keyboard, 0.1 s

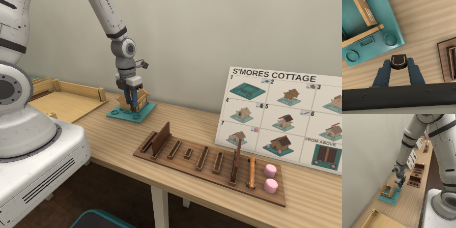R -172 336 649, 0 100 0, 78 0 -62, 31. Camera 448, -1 52 85, 100 1 0

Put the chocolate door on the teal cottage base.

> a11 f1 w11 q4 x2
